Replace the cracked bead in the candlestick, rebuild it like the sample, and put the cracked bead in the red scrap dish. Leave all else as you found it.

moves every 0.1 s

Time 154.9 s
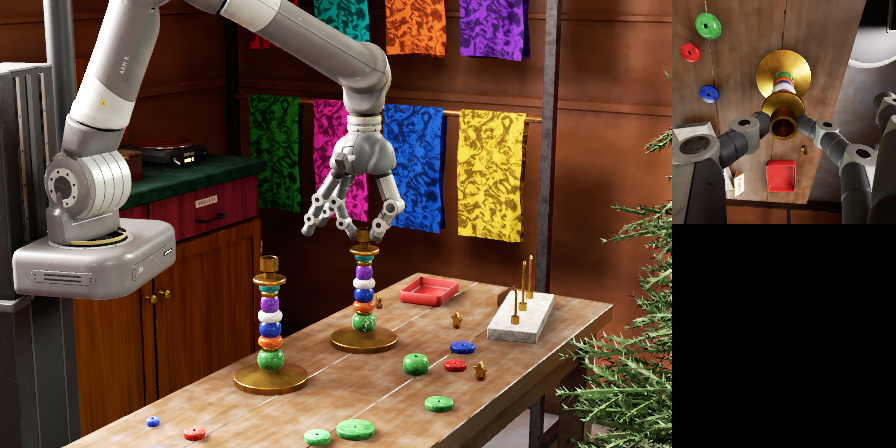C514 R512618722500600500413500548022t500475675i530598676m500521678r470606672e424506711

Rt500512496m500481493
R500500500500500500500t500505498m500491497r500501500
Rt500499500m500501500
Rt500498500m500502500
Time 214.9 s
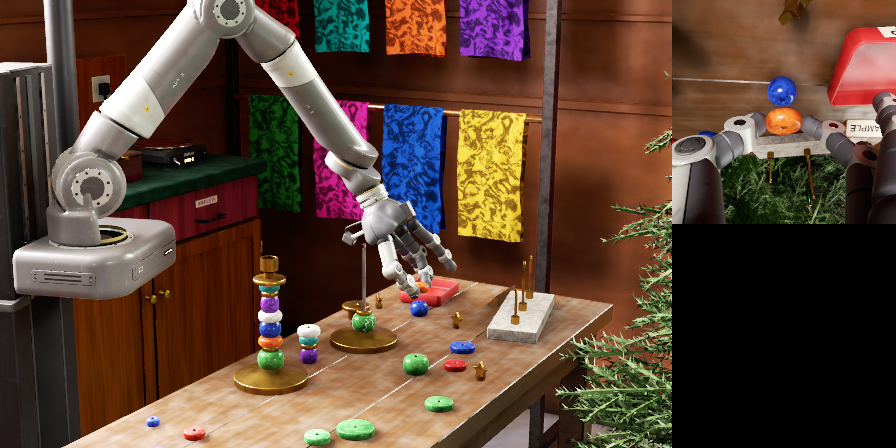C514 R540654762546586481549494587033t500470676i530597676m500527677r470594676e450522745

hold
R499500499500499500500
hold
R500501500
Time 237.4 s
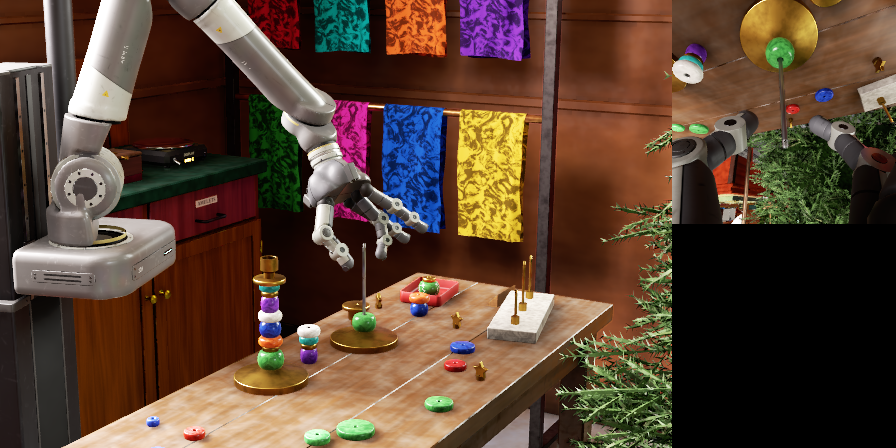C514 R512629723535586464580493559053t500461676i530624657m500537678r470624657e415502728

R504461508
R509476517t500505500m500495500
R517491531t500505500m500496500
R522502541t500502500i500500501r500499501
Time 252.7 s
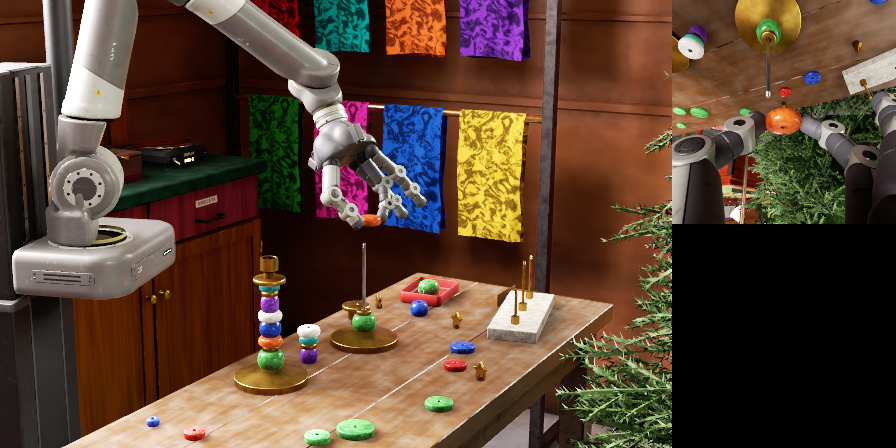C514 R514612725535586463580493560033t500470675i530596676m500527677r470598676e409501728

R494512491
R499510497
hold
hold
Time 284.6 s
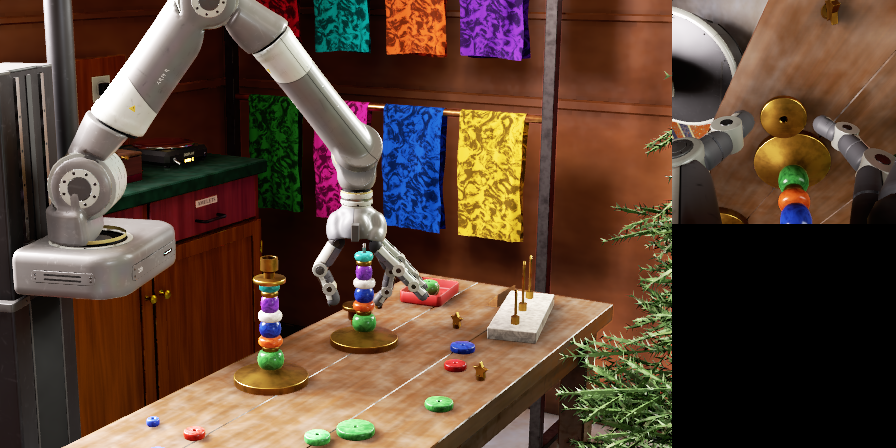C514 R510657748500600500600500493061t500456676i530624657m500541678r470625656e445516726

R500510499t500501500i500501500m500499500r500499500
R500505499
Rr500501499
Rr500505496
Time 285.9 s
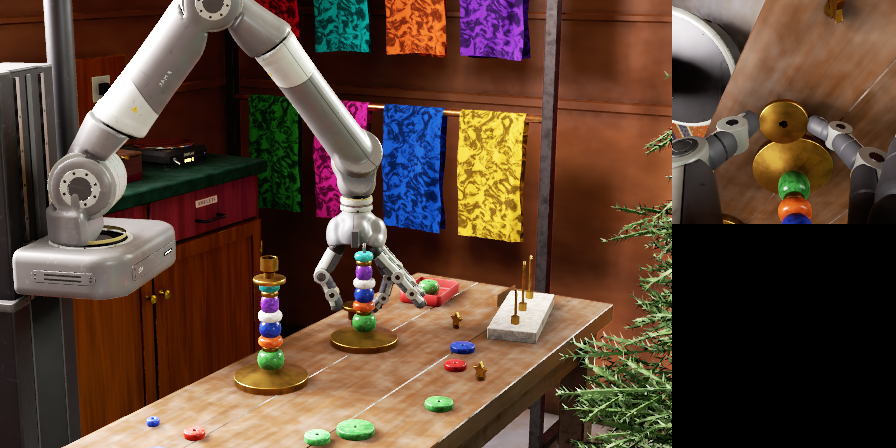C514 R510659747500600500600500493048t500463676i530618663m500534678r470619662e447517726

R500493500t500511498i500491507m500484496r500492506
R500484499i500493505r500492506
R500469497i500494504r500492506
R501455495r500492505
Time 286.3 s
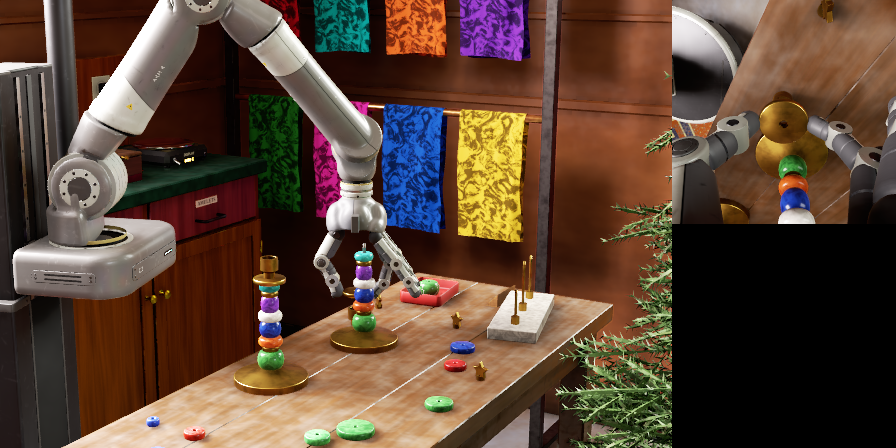C514 R510649746500600500600500493048t500463676i530609670m500534678r470610669e442514725

R501448490i500496502r500492505
R502447485i500496502
R502449481i500495503r500494503
R503450478i500494503
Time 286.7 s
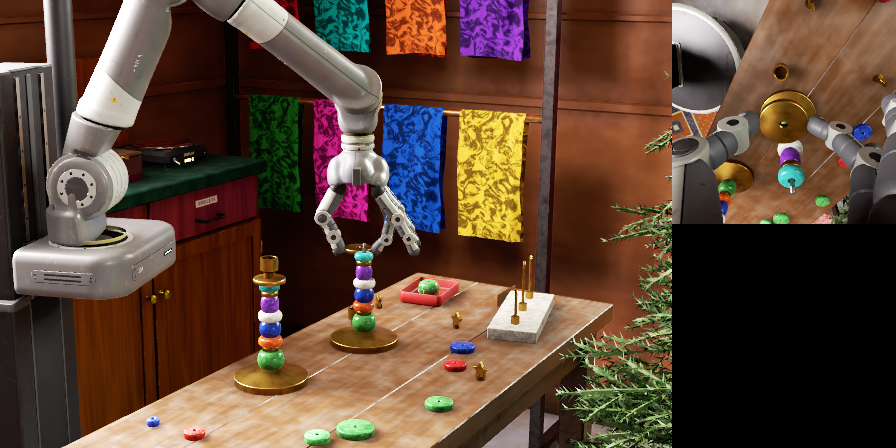C514 R511626740500600500600500493048t500463676i530603673m500534678r470601673e429507723

R503452475
R504453473r500496502
R504456472i500497501r500496502
R504460472i500496501
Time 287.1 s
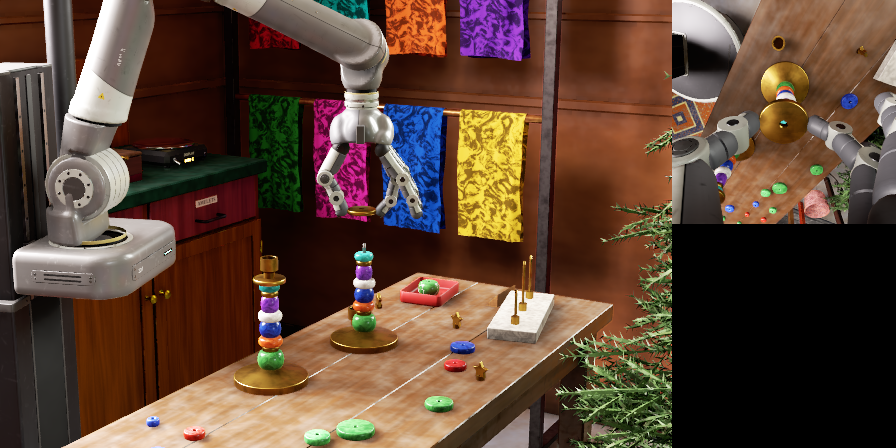C514 R512606728500600500600500493048t500463676i530598675m500534678r470597675e420503721

R503473477
R502487484
R502496493i500499501r500498500
R501498498
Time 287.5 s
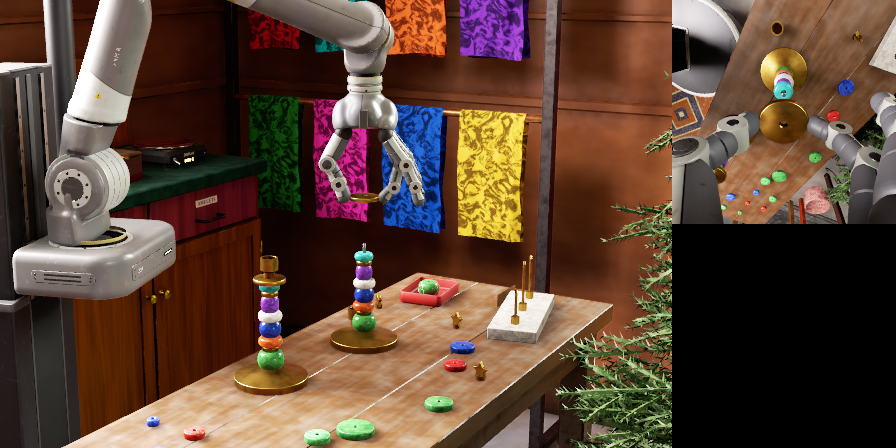C514 R513600722500600500600500493048t500463676i530595676m500534678r470595676e418503720

hold
hold
R500506501
R500513501
R500519500
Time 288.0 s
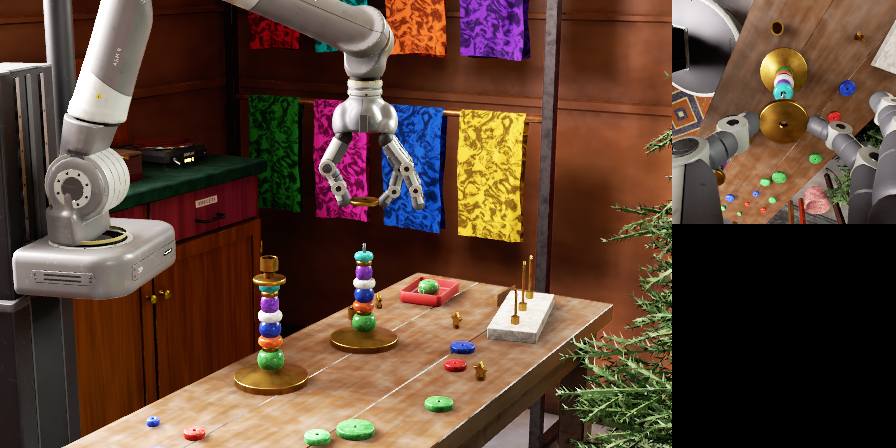C514 R513602722500600500600500493048t500463676i530595676m500534678r470594676e419503720

R499522500
R499523500
R500523500
R500522500
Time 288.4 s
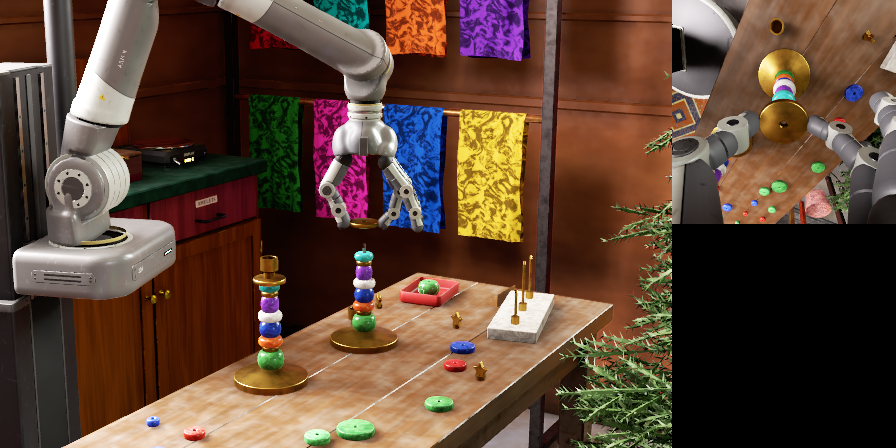C514 R513613722500600500600500493048t500463676i530595676m500534678r470595676e423505719

R499520500
R499514500
R500510500
R500508500
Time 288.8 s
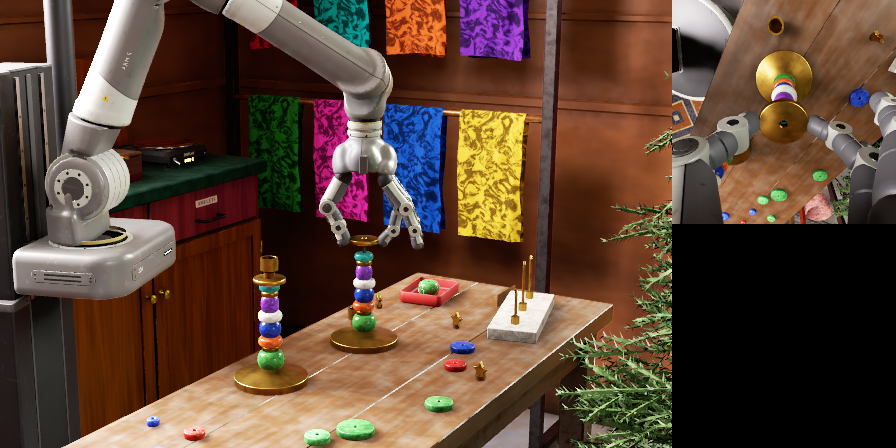C514 R513621722500600500600500493048t500463676i530595676m500534678r470595676e426506719

R500508500
R499508500
R500507500
R500503500
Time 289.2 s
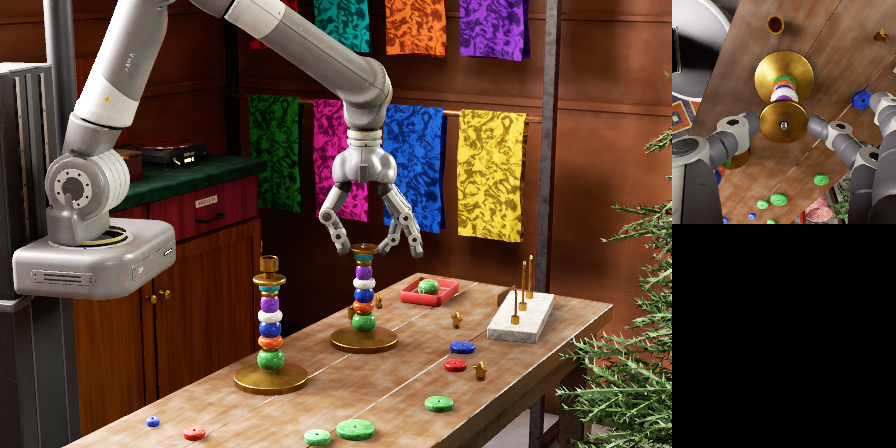C514 R513624722500600500600500493048t500463676i530595676m500534678r470595676e427506719

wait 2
R500500500t500505499m500492499
Rt500501500m500499500
Rt500498500m500501500
Rt500497500m500502500
Rt500496500m500503500
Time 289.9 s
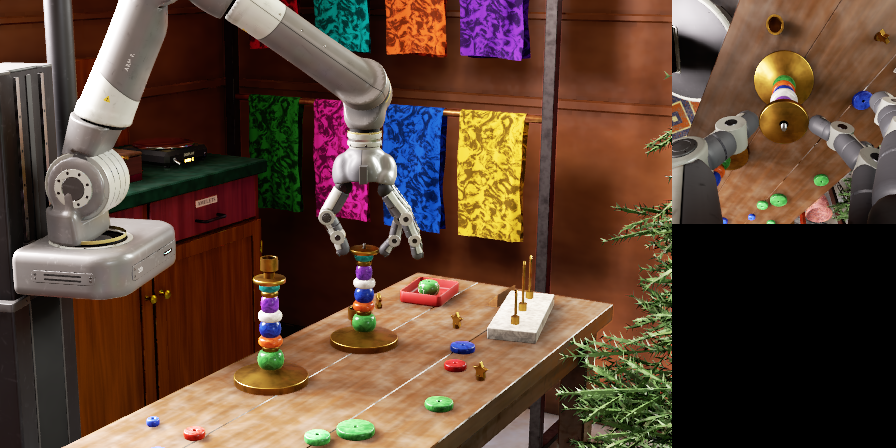C514 R513624722500600500600500493053t500461676i530595676m500537678r470595676e427506719

Ri500502499m500503500r500502499
Rt500497500i500509496r500509496
Ri500517491m500502500r500516492
Ri500518489r500517490
Ri500515490r500516489
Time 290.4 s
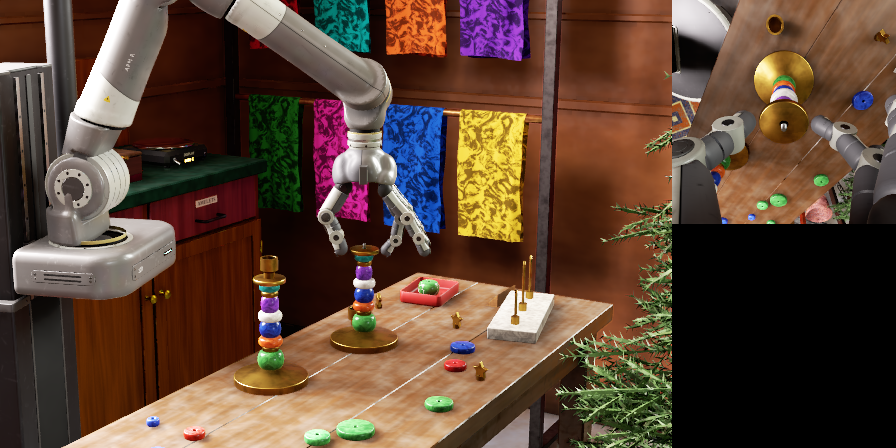C514 R513625722500600500600500493058t500458676i530607670m500540678r470607670e427506719

R500493500t500498500i500513490m500502500r500514490
R500481500i500509492m500502500r500510493
R499476503t500505500i500506494m500495500r500506495
R498480509t500511500m500490500
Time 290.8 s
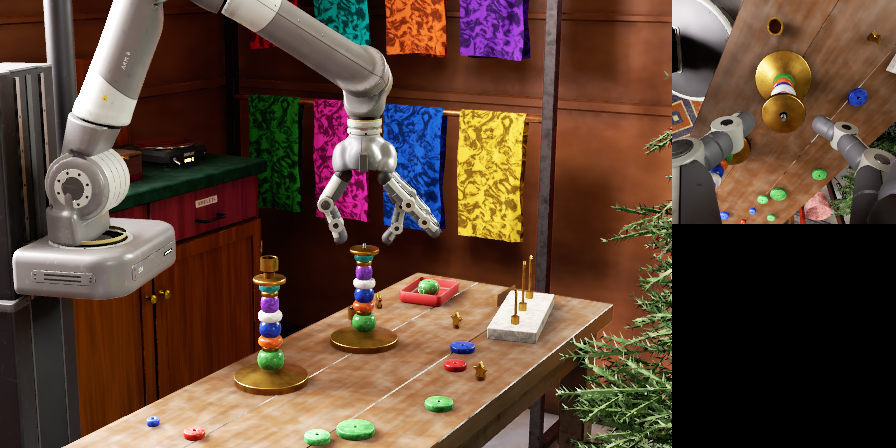C514 R513618723500600500600500493059t500457676i530622659m500540678r470623659e424505719

R498493518t500503499i500501499m500495499r500501499
R498511528t500502500i500501499m500498500r500502498
R496527534t500501500i500501500m500498500
R496537533t500506499i500499502m500491498r500500499
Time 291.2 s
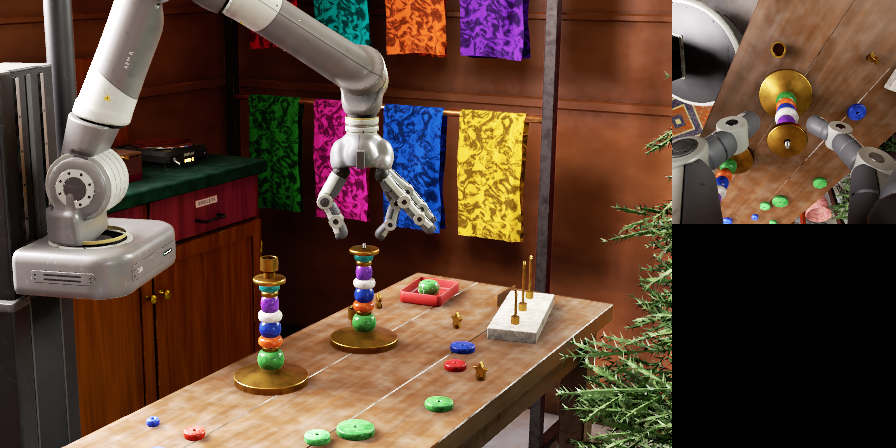C514 R512621734500600500600500493048t500463676i530625656m500534678r470622659e426506722

R496542528t500504500i500500501m500497500r500503497
R497546524t500504499i500498501m500496499r500503498
R498547519t500501500i500500499m500502501r500505496
R498547514t500502500i500501499m500496500r500503497
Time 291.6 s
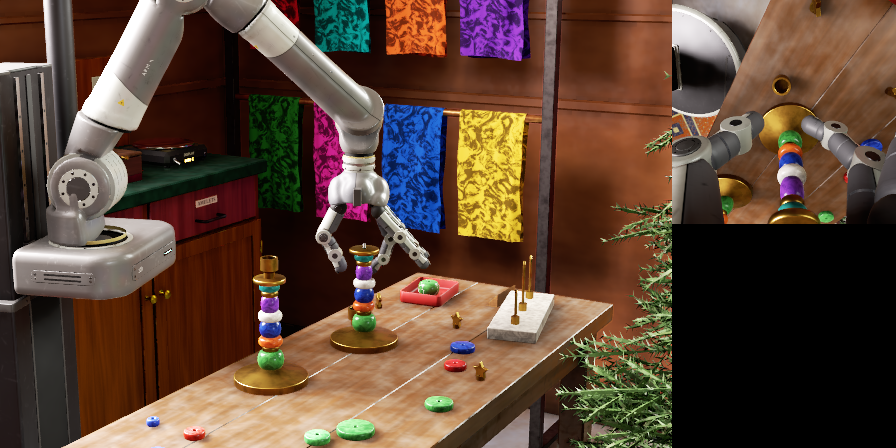C514 R510641745499600499600501493038t500467675i530620661m500529677r470623659e437511725

R499540508t500500501i500504496m500502501r500502498
R499528503t500502500i500504497m500496499r500499500
R499515501t500500501i500505496m500503501r500501499
R500505500
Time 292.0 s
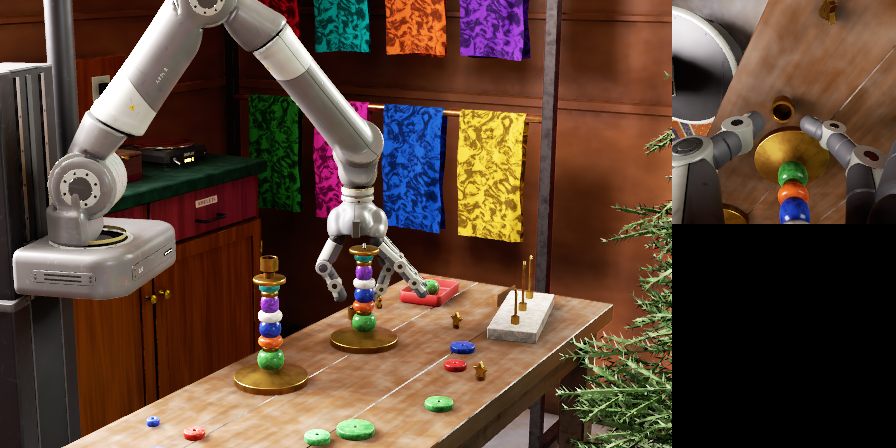C514 R510655747499600500600501493036t500468676i530623659m500528677r470623658e444515726

Ri500502498m500503501
hold
Ri500502498
R499502500
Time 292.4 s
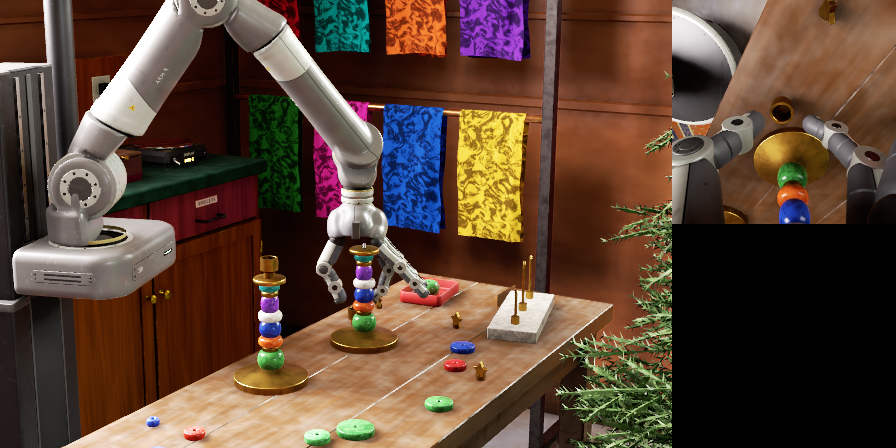C514 R510655747500600500600500493039t500467676i530623659m500530678r470625656e444515726

R498506501
R498511501
R499515500
R500514500t500503499i500502498m500497499r500499501
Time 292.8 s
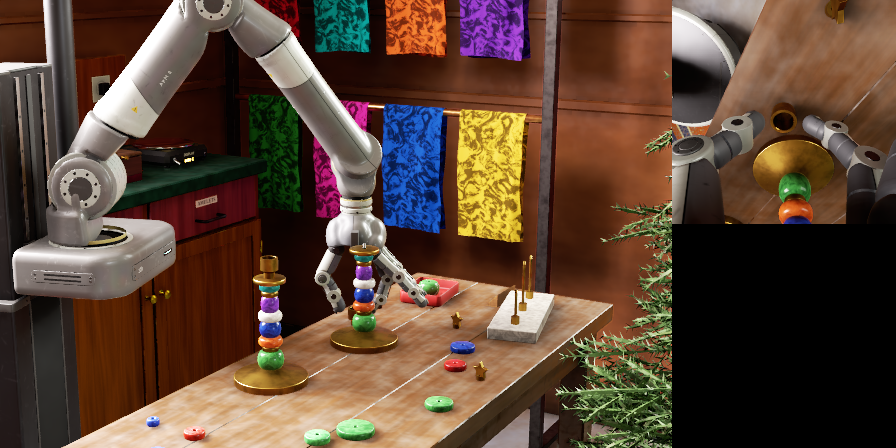C514 R509660748500600500600500493039t500468676i530623659m500530678r470625656e447517726

R500511500t500506499i500499500m500491498r500496504
R500507500t500503499i500502498m500497499r500499501
R500503500t500506498i500501499m500492498r500496503
Rt500499500i500505496m500503501r500501499
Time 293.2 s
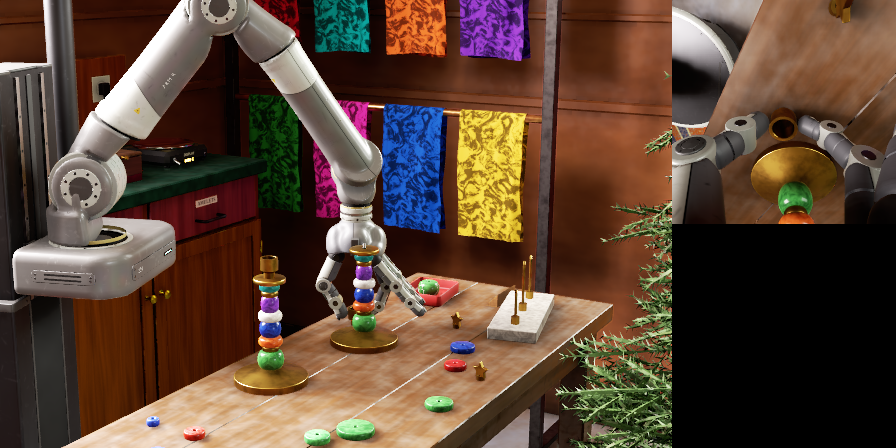C514 R510663748500600500600500493027t500473675i530620661m500523676r470619662e449519727

Rt500498501r500505496
Rt500500501m500499500r500506495
Rt500507499i500500499m500488497r500500499
Rt500513496i500495504m500480493r500494505
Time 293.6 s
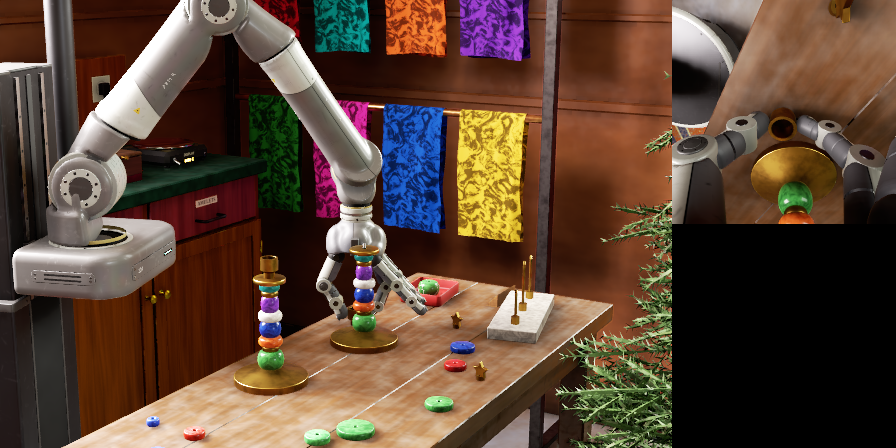C514 R510663748500600500600500493025t500473675i530620661m500521677r470621660e449519727

Rt500499500i500503497m500502501r500501499
Rt500504499i500505495m500496499r500504496
Rt500510497i500502498m500487496r500502499
Rt500513496i500497502m500481493r500496503
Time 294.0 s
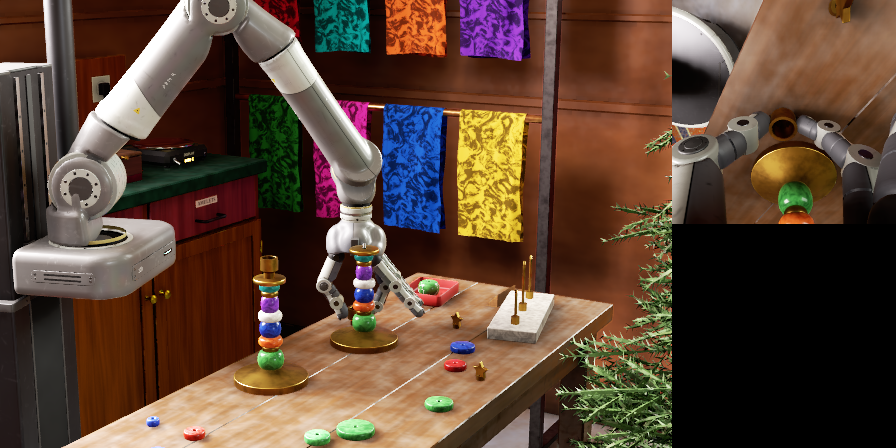C514 R510663748500600500600500493023t500474675i530616665m500521677r470619662e449519727

Ri500495504r500493505
R500496500t500513496i500496503m500481493r500492506
R500490500i500498501r500492505
R500478499i500498501r500492505
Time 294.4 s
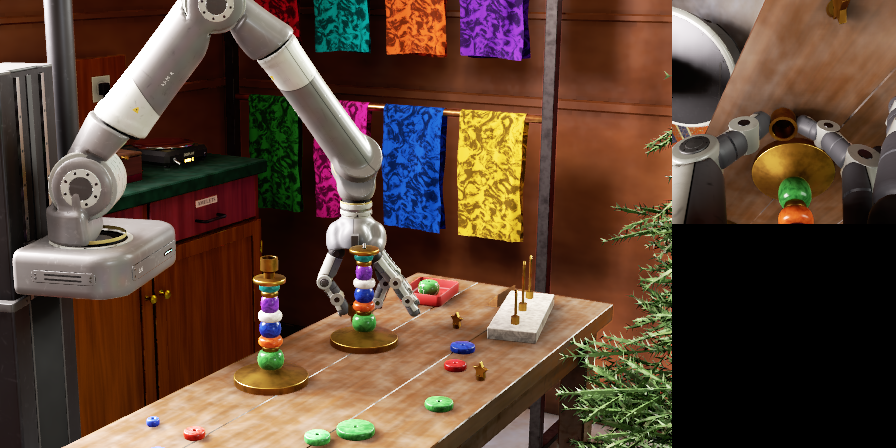C514 R510660748500600500600500493023t500475675i530609669m500521677r470609669e448518727

R500465499i500497502r500493504
R500456497i500495503r500492504
R500452495
R501452492r500494503
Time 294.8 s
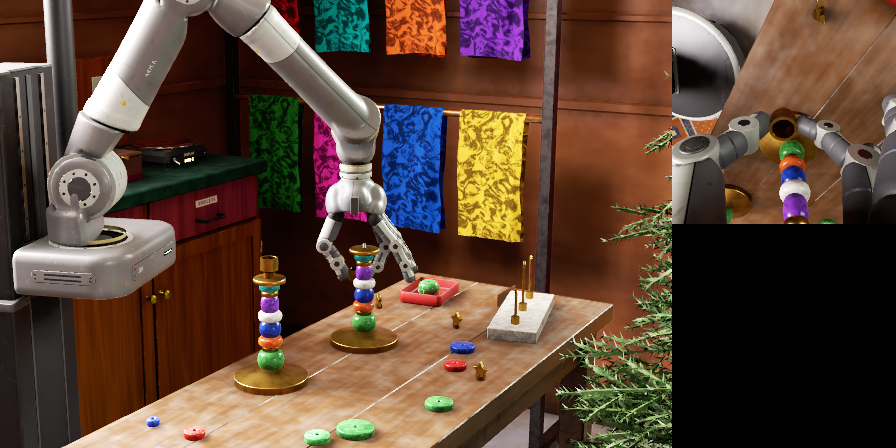C514 R510640746500600500600500493023t500475675i530604672m500521677r470600674e437511725

R502452489i500497502m500480493r500494503
R502453485
R503455482
R503458477i500500499
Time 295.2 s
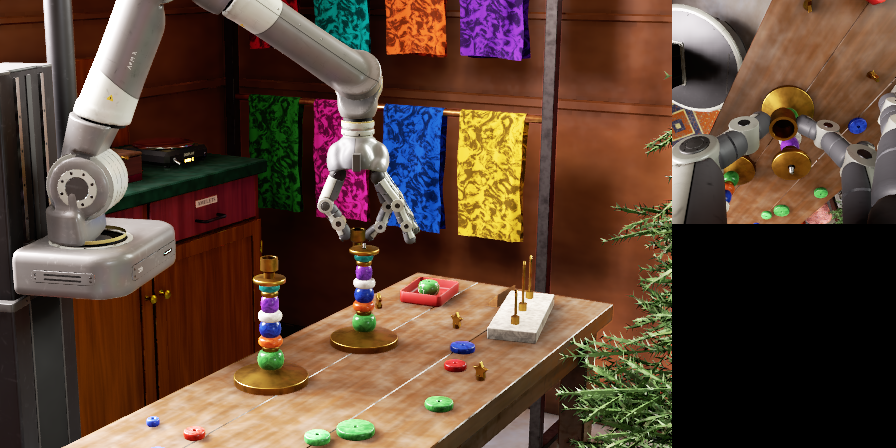C514 R511620739500600500600500493023t500475675i530602674m500521677r470595676e425505723

R504460472
R505467468i500499500
R505478466i500495502
R504491472
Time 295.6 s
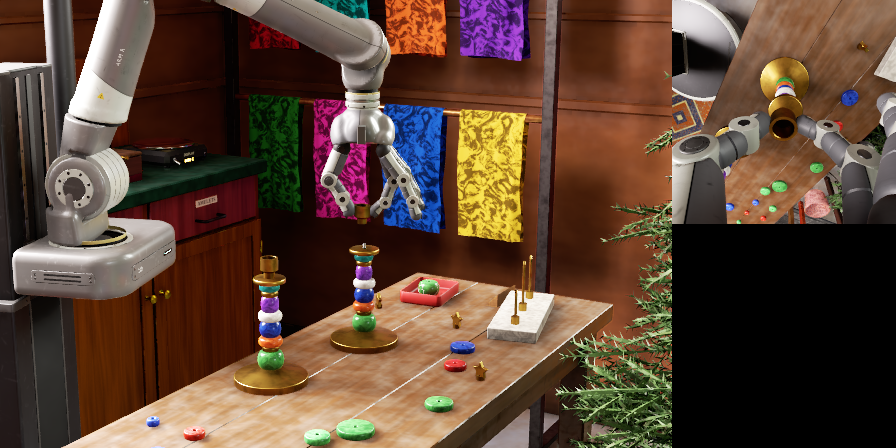C514 R512607725500600500600500493023t500475675i530599674m500521677r470595676e420504721

R503502483i500495502m500480492
R501506493
R500504498
hold
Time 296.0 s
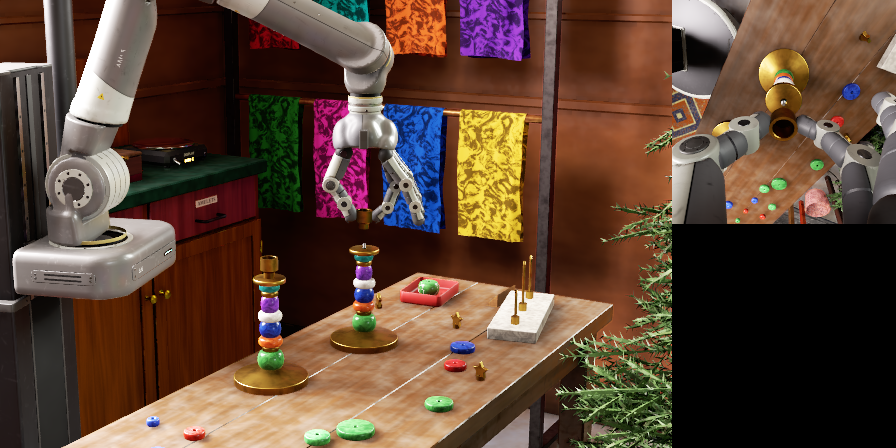C514 R513609722500600500600500493023t500475675i530596675m500521677r470595676e421504720

hold
hold
R500504500
R500508500
R500512500
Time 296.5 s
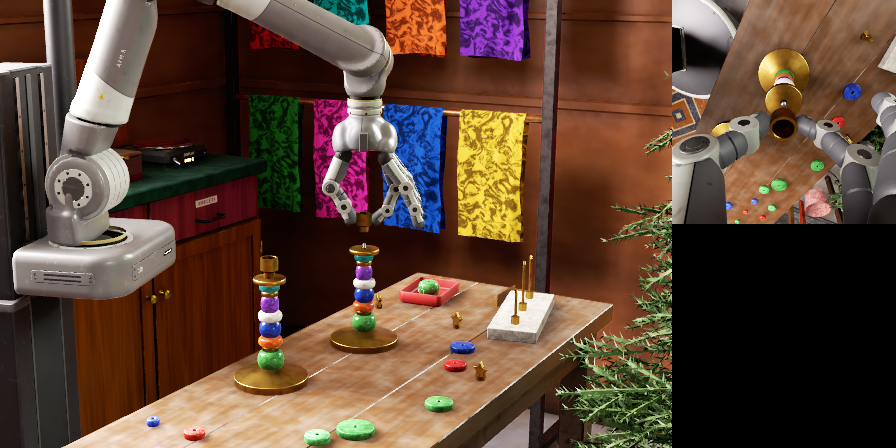C514 R513611722500600500600500493023t500475675i530596676m500521677r470595676e422504720

R500514500
R500514500
R500512500
R499507500
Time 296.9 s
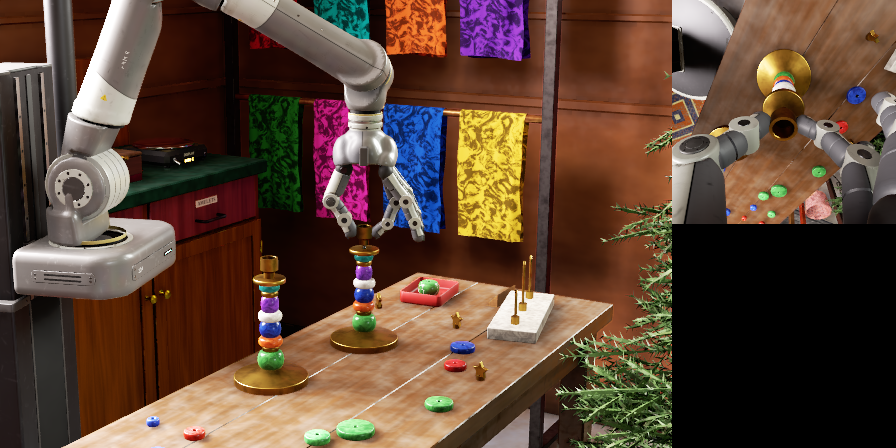C514 R513617722500600500600500493023t500475675i530596676m500521677r470595676e424505720

hold
hold
R500500500500513500500
R500500499500528500500
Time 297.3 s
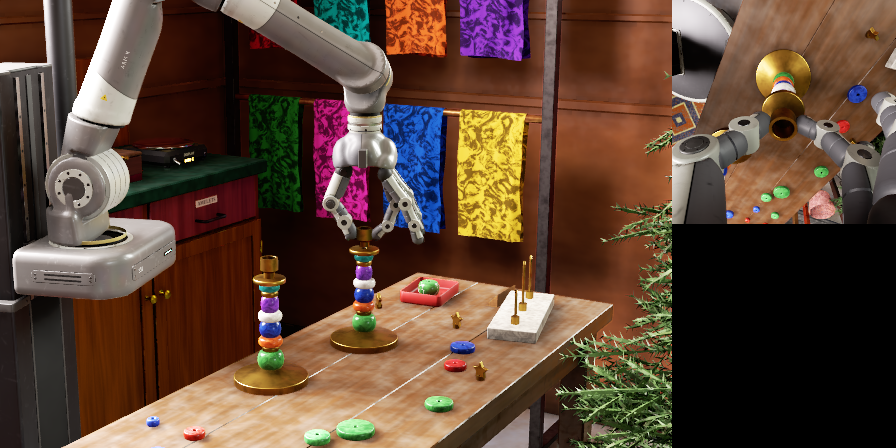C514 R513617722500600500599500485022t500475675i530596676m500521677r470595676e424505720

R499500499500539500500
R499500499500546500500
R499500499500549500500
R499500499501550500500
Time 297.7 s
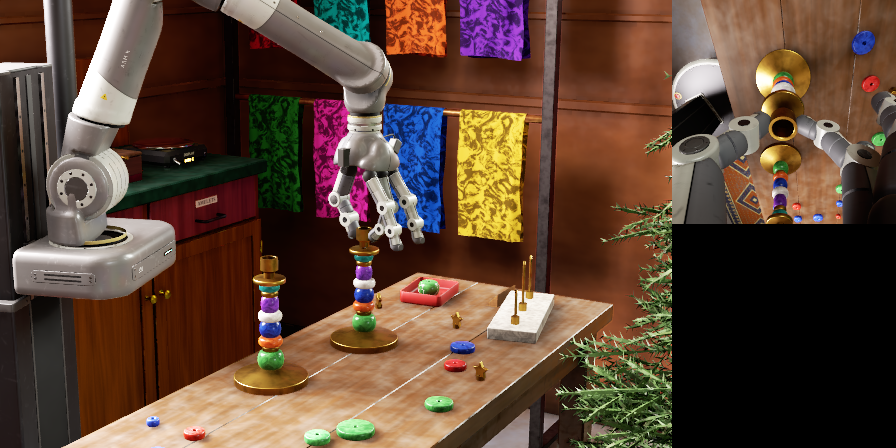C514 R513617722500600500569500427023t500475675i530596676m500521677r470595676e424505722

R499500500501549500500
R499500500500549500500
R499500500500549500500
R499500500500549500500
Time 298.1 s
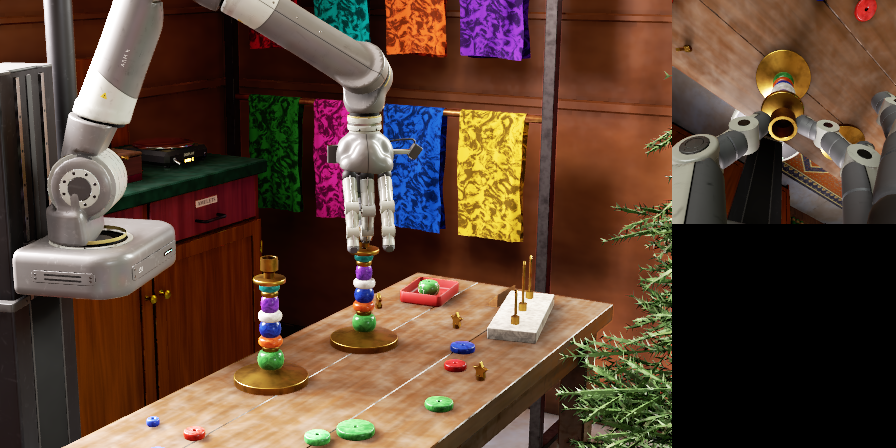C514 R513617722500600500500500400023t500475675i530596676m500521677r470595676e424505724

R499501500500549500500
R500501500500549500500
R500500500500549500500
R500500500500549500500
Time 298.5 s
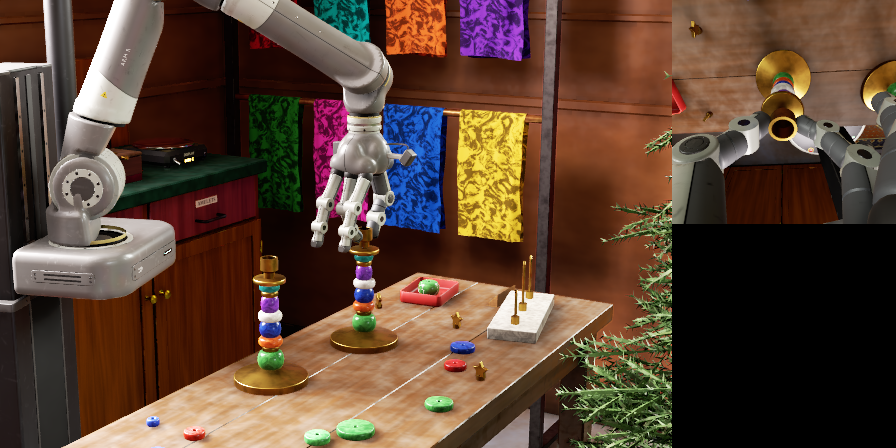C514 R513617722500600500431500428023t500475675i530596676m500521677r470595676e424505726

R500501500500549500500
R500500500500548500500
R500500500500542500500
R500501500500533499500
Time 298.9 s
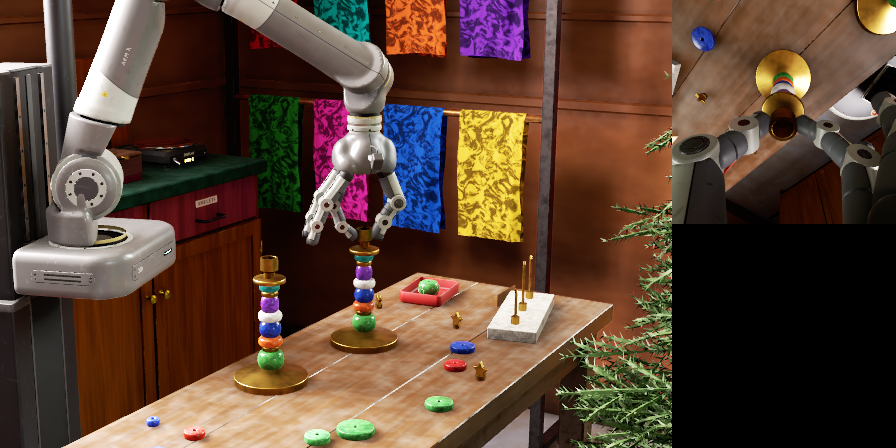C514 R512618722499600500400499491023t500475675i530596676m500521677r470595676e424505727

R500501500500518499500
R500500500500506500500
hold
hold
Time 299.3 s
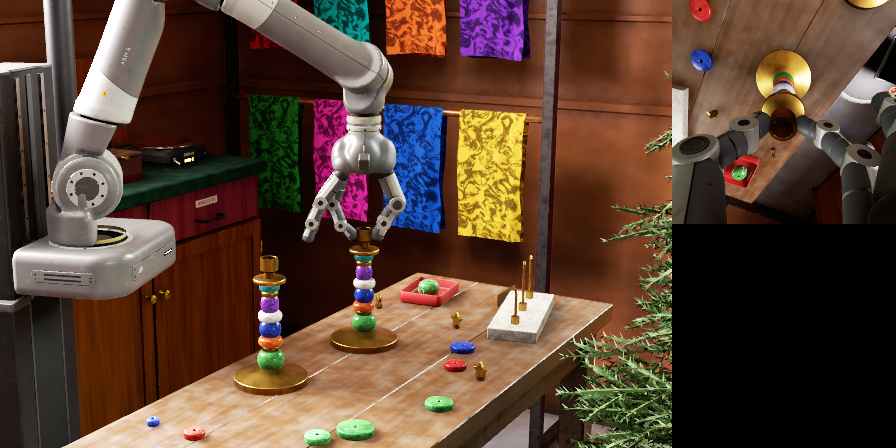C514 R512618722500600500400500508023t500475675i530596676m500521677r470595676e424505728

Rt500510497i500499501m500485494
Rt500503499i500499500m500495498
Rt500499500i500500499m500501500
Rt500498500i500501500m500502500
R500501500t500497500i500501500m500503500
Rm500502500
Rt500498500
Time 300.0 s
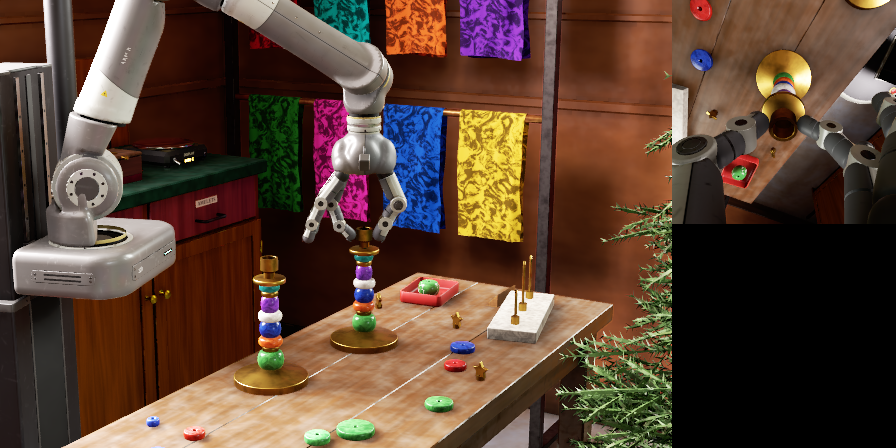C514 R512618722500600500400500507029t500472675i530596676m500524677r470595676e424505728

Ri500513493m500502500r500513493
R500500500500497500500i500519489m500503501r500517491
R500500500500485500500t500499500i500519488r500517490
R500499499500471500500i500515490r500515489
